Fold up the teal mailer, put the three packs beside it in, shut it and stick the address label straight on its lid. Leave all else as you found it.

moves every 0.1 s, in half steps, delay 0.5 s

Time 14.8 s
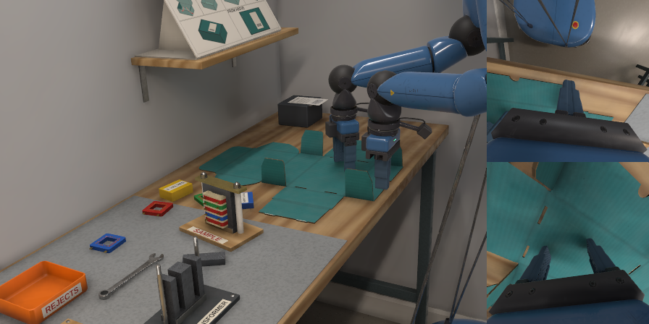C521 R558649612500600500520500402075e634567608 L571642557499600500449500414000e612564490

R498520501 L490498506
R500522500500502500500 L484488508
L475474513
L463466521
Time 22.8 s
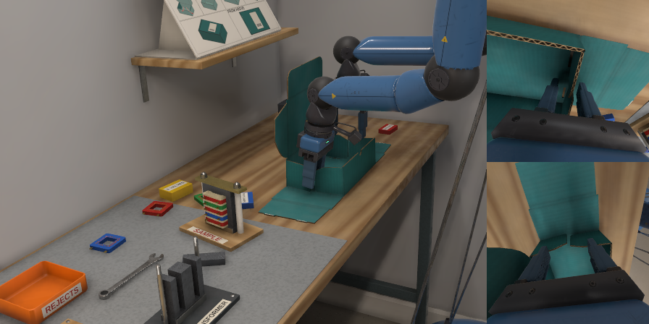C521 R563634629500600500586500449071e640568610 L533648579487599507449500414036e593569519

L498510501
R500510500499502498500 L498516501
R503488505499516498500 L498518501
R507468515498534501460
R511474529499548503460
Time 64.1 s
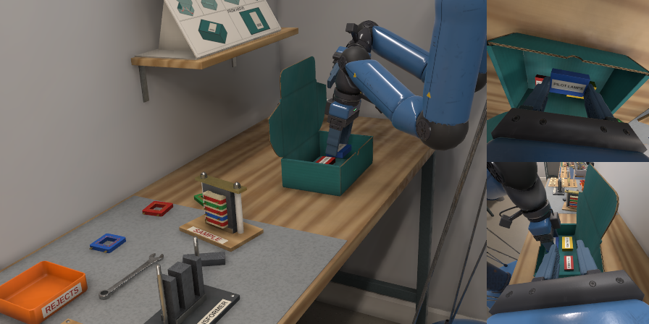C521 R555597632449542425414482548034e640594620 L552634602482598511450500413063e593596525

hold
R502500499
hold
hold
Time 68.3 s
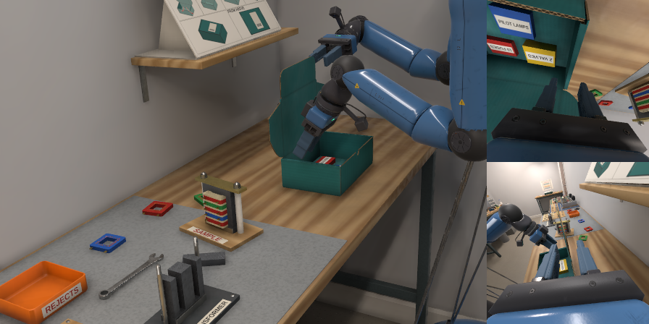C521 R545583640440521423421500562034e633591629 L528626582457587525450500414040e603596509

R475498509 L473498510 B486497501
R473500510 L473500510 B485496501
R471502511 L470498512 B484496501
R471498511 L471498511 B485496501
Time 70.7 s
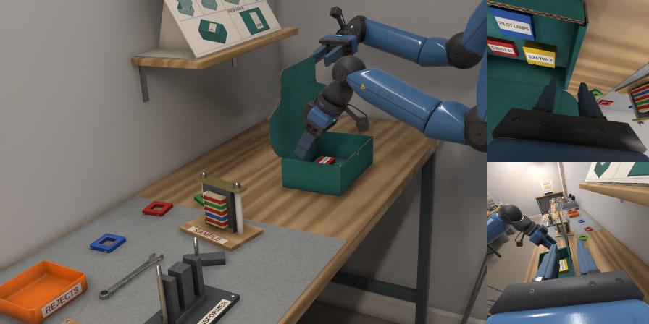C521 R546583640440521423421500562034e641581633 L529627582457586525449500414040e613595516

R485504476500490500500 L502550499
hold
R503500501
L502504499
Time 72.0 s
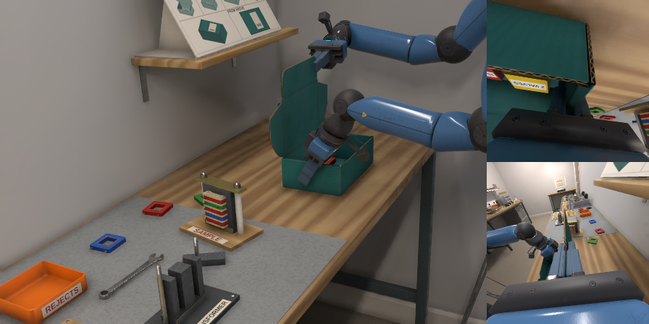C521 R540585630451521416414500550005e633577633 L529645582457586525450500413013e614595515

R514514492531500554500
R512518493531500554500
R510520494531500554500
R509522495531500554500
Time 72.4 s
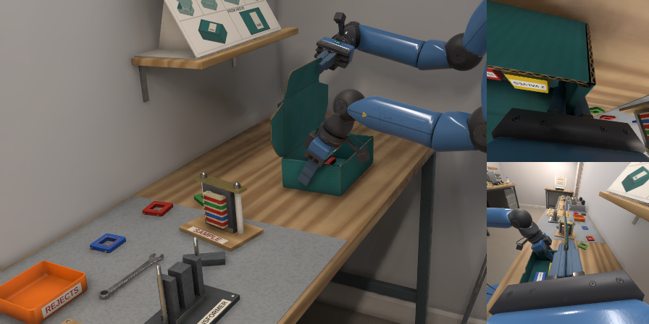C521 R543585629445520419419466547006e638581629 L529645582456586525450500413013e614595515

R507522496530500552500
R505524497530500552500
R503526498530500552500
R502526499531500551500
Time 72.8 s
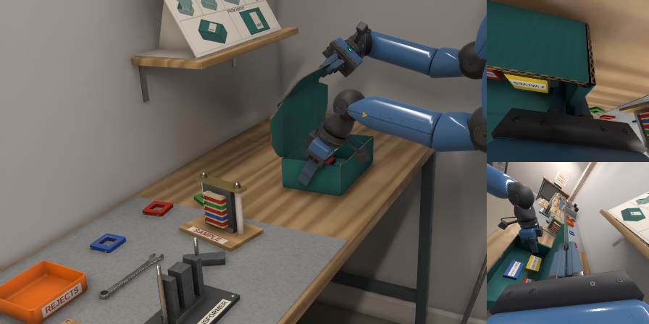C521 R547588627438515423441427534006e645586624 L529645582456586525450500413013e614595515

R500524500531500551500
R497524499530500552500
R496524500528500549540
R496516500519500531540
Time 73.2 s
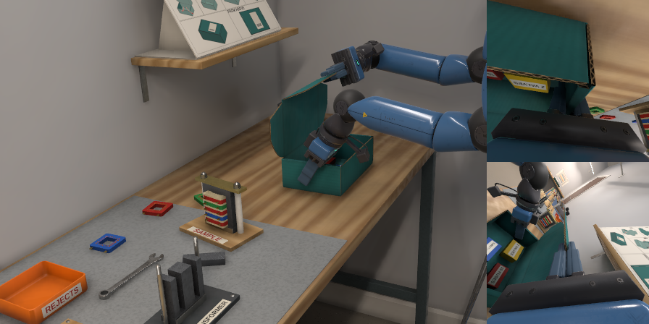C521 R549591626434506425475404515005e650589621 L529645582456586525450500413013e614595514

R498506501508500509540
R497502499503500501540
R497502499500500500540
R497502499500500500529
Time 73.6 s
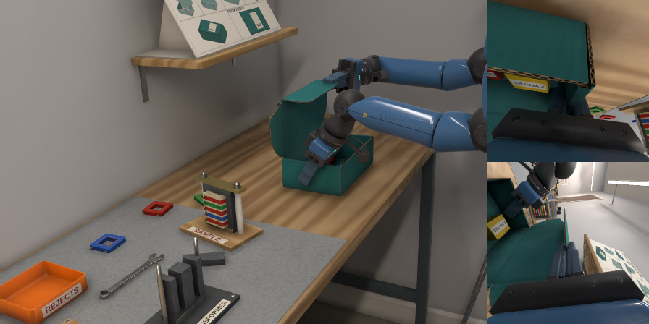C521 R549596625433496426514401493005e651589620 L529645582456586525450500413013e614595514

hold
hold
hold
hold
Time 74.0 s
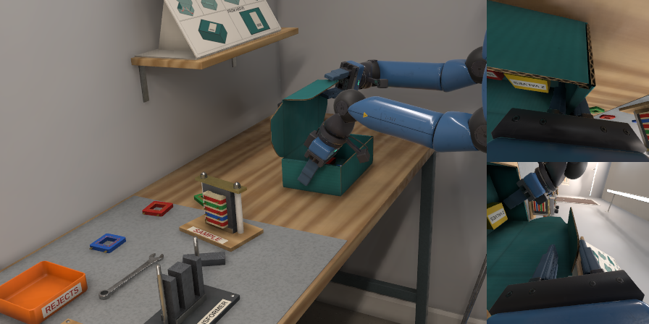C521 R549597626433495426523403487046e650589621 L529645582456586525450500413013e615595514

R499498498
R499490498498500497500
R502480499496500493500
R498472501495500491500
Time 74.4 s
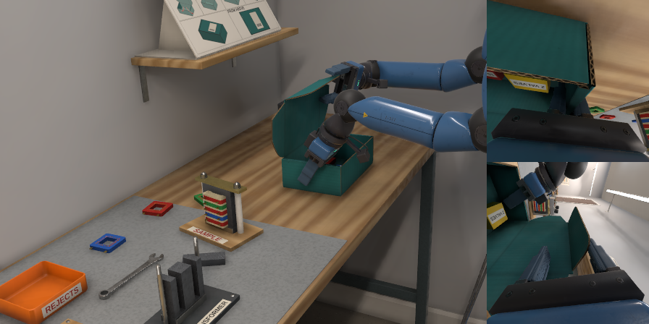C521 R548597626434495425523403487070e650589621 L529645582456586525450500413013e615595514

R496470505498500492500 L500506500499500498521
R498474513499500494500
R510482524499500498500 L503498498498500497500
R534492540509498515500 L515464491496500493500
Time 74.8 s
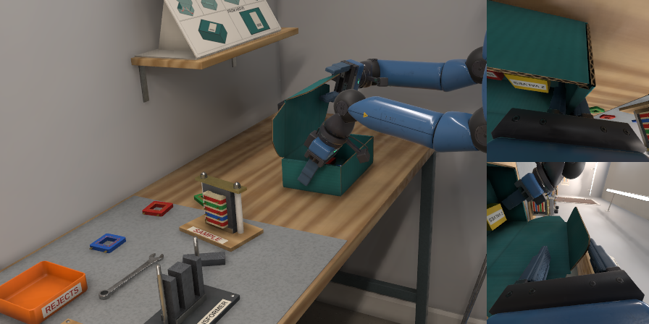C521 R549596625433495426521403488070e650589621 L529645582456586525450500414013e615595514

R559498546523498530464 L525420483495500491500
R573494523538494528500 L523402476493500488500
R577488492548488517500 L513400476494504487500
R571490478552486513500 L495420480501522495500
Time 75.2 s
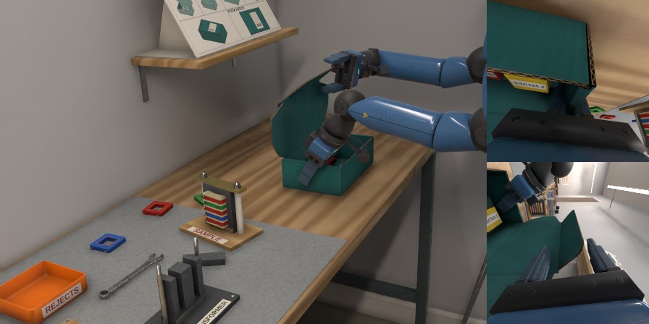C521 R549590627433497426516402490070e650589621 L529646582456586525450500414021e615595514

R557500482553486510500 L477444486511542503500
R525522503553486510500 L468456489515554505500
R495544526551486511500 L466454490514556508500
R479556539551486511500 L466452490514556508500
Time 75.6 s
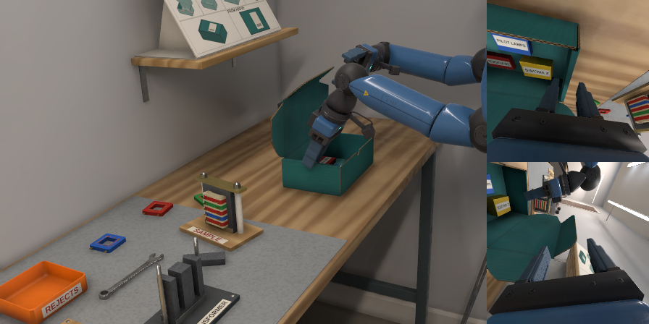C521 R562589634436502423533410471063e655590623 L533629578462590522450500414034e614595514

R473558544553486510500 L469452491514556508500
R472546546554488512500 L468450489514556508500
R472528546554488512500 L467452488516556507500
R470504547553488510500 L460458489516556507500
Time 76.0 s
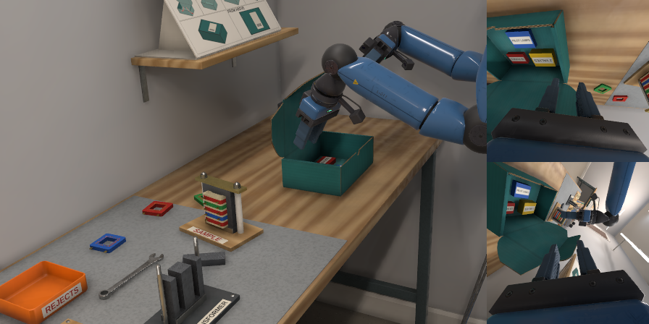C521 R571591633443528423544431442034e659591620 L528617575471587540425505434034e610595514

R466484544551488511500 L455466492514554508500
R463486535546490510500 L457482503514548508500
R462496526537492508500 L465498512513540506500
R477500512522496505500 L481502511507524503500
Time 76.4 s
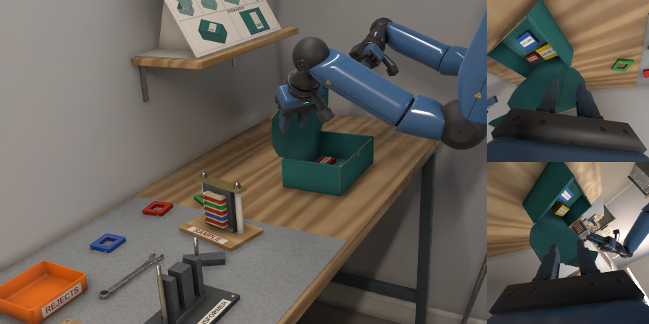C521 R565602643446552434555462426034e653588625 L521606573487580558404505472034e599592515

hold
R502498499
R503498501500500500500
hold
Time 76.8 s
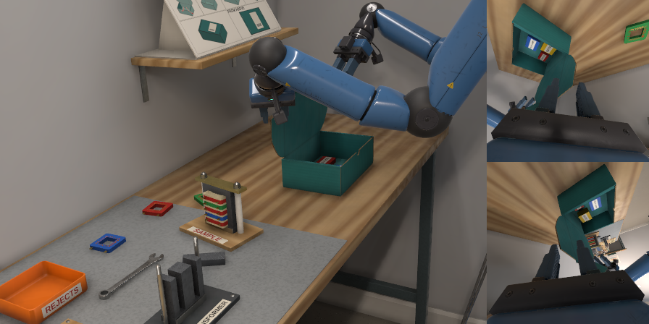C521 R557601651447570452563494423034e646585629 L512601573508573568401501511034e582585516

hold
L497502499
hold
L500500500
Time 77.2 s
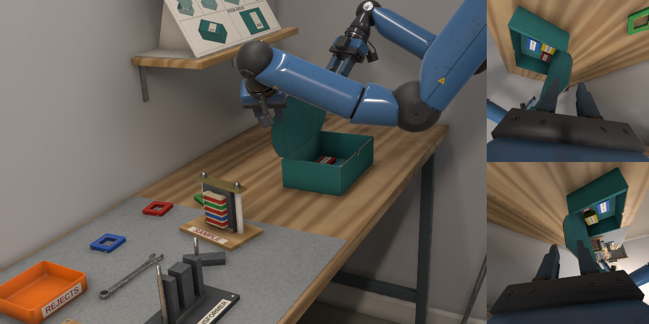C521 R556601652447572456564500423034e644584629 L510601574513572569402500518034e577582516

hold
hold
hold
R498514485503500505500 L512514509503500505500
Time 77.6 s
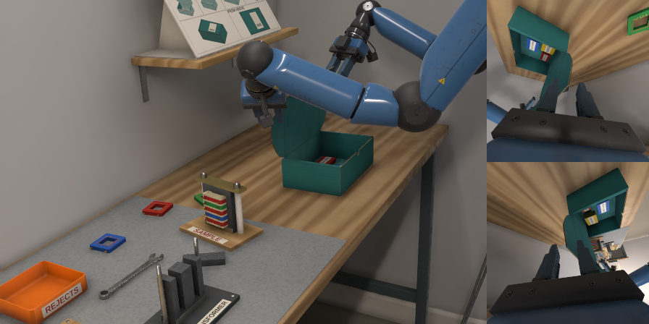C521 R555601652447572456564500423034e644584629 L510601574512572568402500518034e577582516

R495530473505500509500 L523530519505500509500
R487538471 L519536528504500507500
R480534475501500502466 L510534531502500503466
R487522482 L508522521
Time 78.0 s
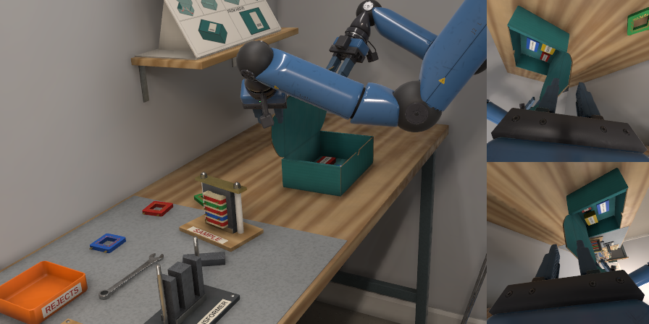C521 R556601652447572456564500423034e644584629 L510601574512572568402500518034e577582516

R501508490 L510508505
R508500490 L512502497
R512498488500504500500 L516500495500496500500
R514500484498524501500 L518498496499474498500
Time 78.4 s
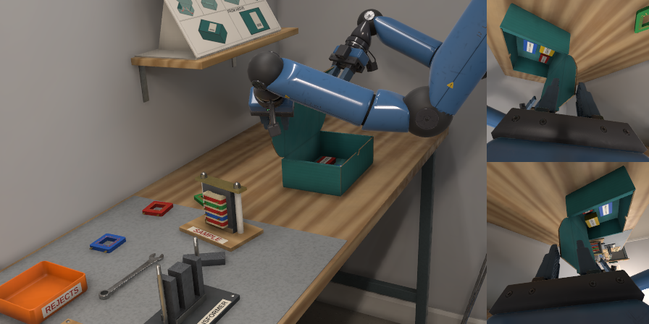C521 R553607647444571457564504423034e647586625 L514607578509570570402495518034e582585517

R511500484497548499500 L521498499500452496500
R510498478496560498500 L524498504500440496500
R506498475496564498500 L524496509500436496500
R502498476496564498500 L523496511500436496500
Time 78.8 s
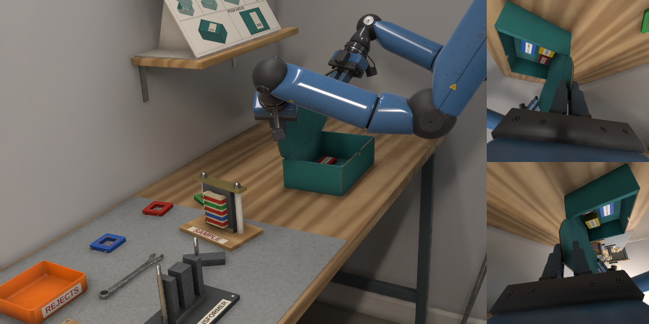C521 R553609645444571458564504423013e647587623 L516610580509570570402495517007e585587517

R499498475496564498500 L520498514501436497500
R496498474499564498500 L519500516501436497500
R496500474500564500500 L519500516502436499500
R499502475501560506500 L521502515505440504500
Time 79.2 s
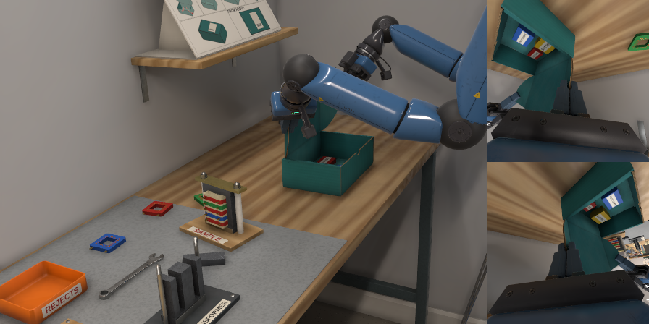C521 R556609641433571478533502406006e657592614 L520609579485571569402498481006e598592515

R502506476505552511500 L522504513507448512500
R504510476507544519500 L524506509512458516500
R510514478510534524500 L525510503517466520500
R518520480514522531500 L527518495520476530500
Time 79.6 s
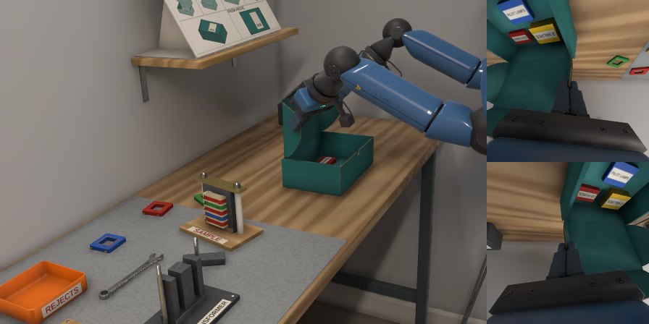C521 R556609636432572511485501401006e665595604 L524609582457572554422500437006e613595512

R522526482519512538500 L529524489523488538500
R524530485521502539500 L527528486521498539500
R523530488523494538500 L522528486519506538500
R520528495524486528500 L516526488511516533500
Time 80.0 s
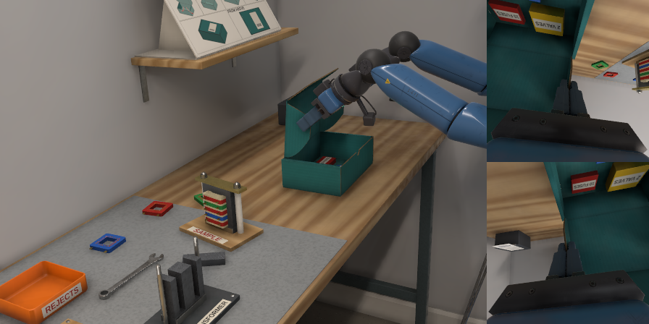C521 R556610631433563539450500414006e670596600 L529611584433564539450500413006e621596508

R515524498522480517500 L510522489503522528512
R509516499514484508500 L505514492500514516500
hold
hold
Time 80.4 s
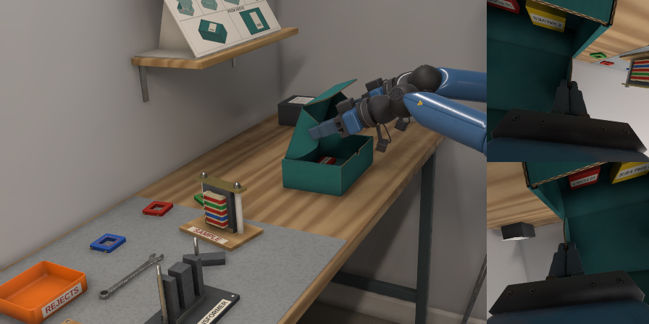C521 R561615627422537551444498417006e685596599 L535615581416536541457503410006e632595496

hold
hold
L503498498
L533490482
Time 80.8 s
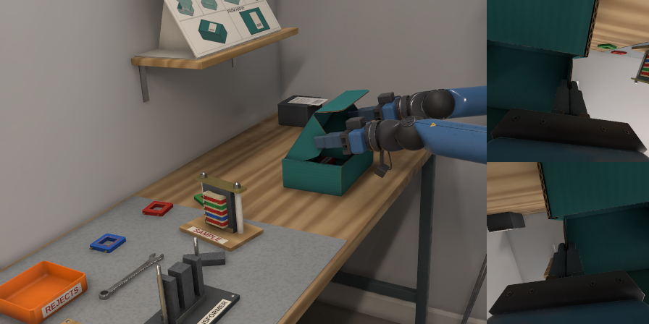C521 R564619626413520546454503411006e694595599 L537619579417520552447498416006e638594490

L569478467501498497531
L578460485510490482500
L574444518520480467500
L571442539523476458500
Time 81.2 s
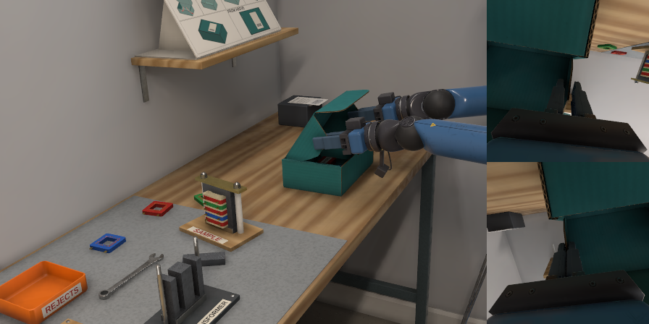C521 R564619626413520546454503411006e694595599 L537619579417521552447498415018e638594490

L568442545524476455500
L557448543523476453500
L545454538524474450500
L524466532524474450500
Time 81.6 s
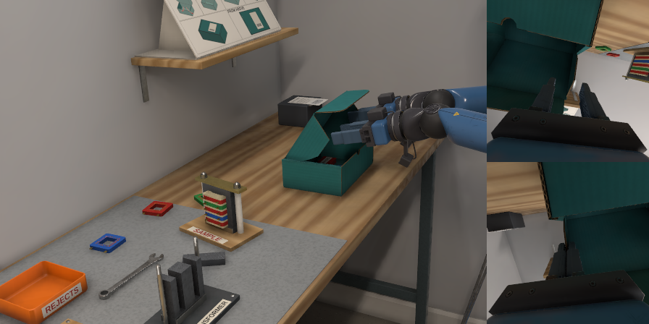C521 R564619626413520546454503411006e694595599 L550613576416526549451507413049e641591480

L505476527525476452500
L494482525525476452500
L491484524525476452500
L490484522525476452500
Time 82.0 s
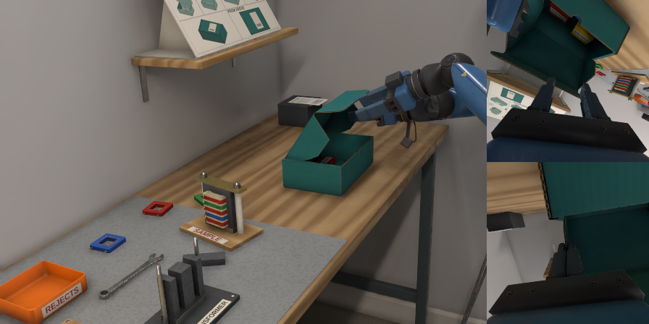C521 R564619626413521546454503411006e694595599 L564601584420546539475535410049e630593484

L487484522525476452500
L479486527525474452500
L469486530523472453500
L462486533524470455500
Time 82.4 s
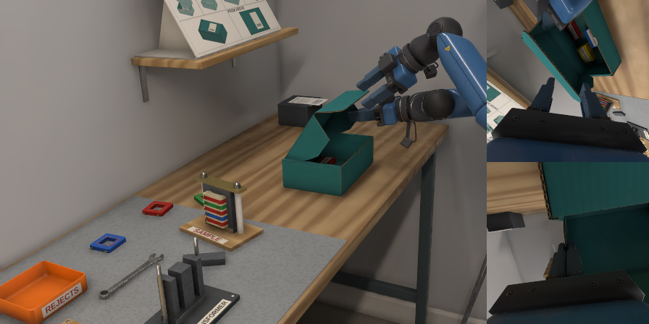C521 R564619626413521546454503411006e694595599 L565596590434566536509554416049e626596501

L459490532522472456500
L471514525519476462500
R501502502500500500512 L485536514514482473500
L494530506508490486500
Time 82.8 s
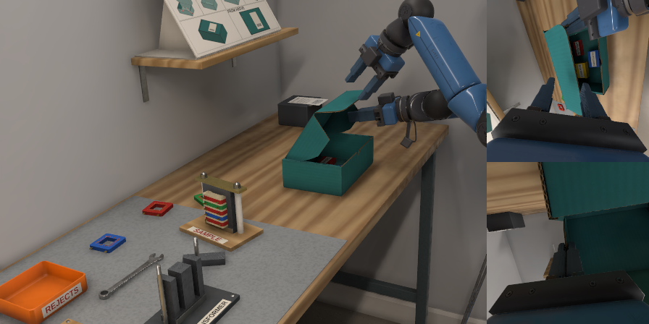C521 R564619626413521546454503411006e694595599 L562593596454580539545559433049e619596516

hold
hold
hold
hold
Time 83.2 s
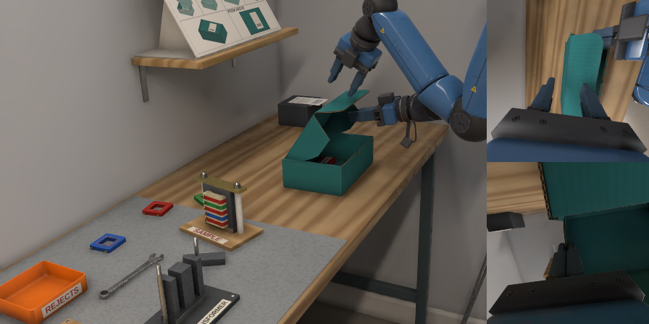C521 R564619626413520546454503411006e694595599 L555594602472585544573549453049e609593526

R503498498
R534490486499500498500
R567480480497500495527
R561480500491498489500
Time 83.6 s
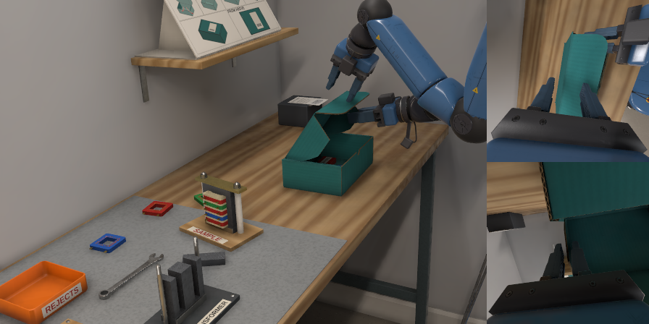C521 R564619627413521546454503411018e694595599 L554596602474585545577547456049e609593525

R532484530486498485500
R514486543484498482500
R510488543484496482500
R511488549482496478500 L502508499
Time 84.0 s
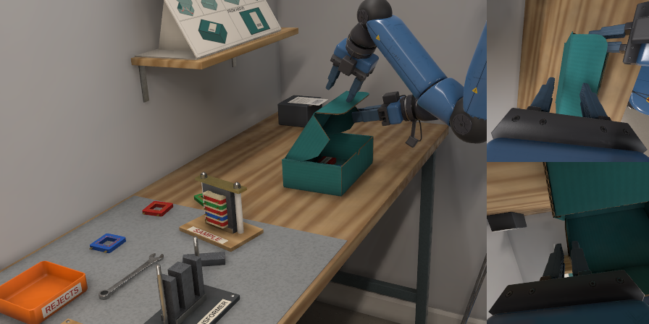C521 R569618625414522546454503411018e697594599 L554596602474585545576547456049e609593525

R514484557478496476500 L507516496
R515482559478494476500 L510520494
R487498552474494473500 L512524493
R448518546471494468500 L512530493
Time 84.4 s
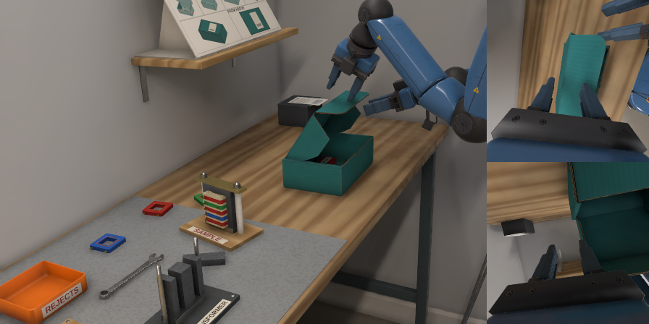C521 R577614631417537541455499411045e705592596 L554596602474585545576547456049e609593525

R421532539471492468500 L512534493
R411538531471494471500 L512534493
R410540525471494471500 L509524495
R411538524472494470500 L505510497
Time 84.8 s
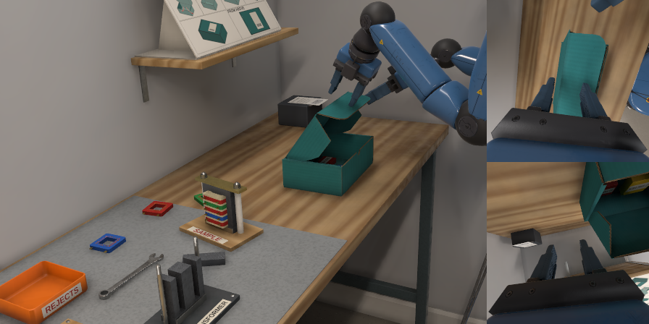C521 R580612643423557531458492410045e697594591 L556599601474585545576547456049e611594523

R417532499473494472500
R423528463473494472500
R432526434473494472500
R437520419475496471500
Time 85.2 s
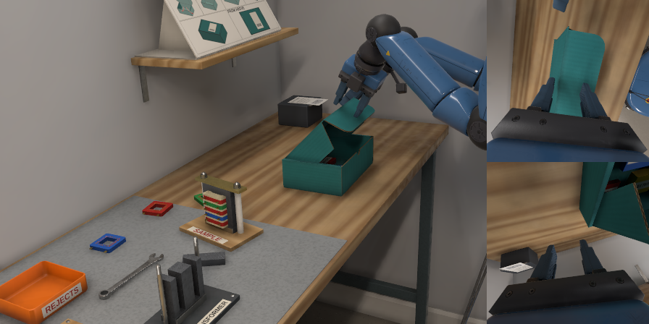C521 R562619651437577512459481411045e670596604 L559606600474585545576547456049e615595518

R441520412476496472500
R442520413477494474500
R456536424479496478500
R475556440485498483500
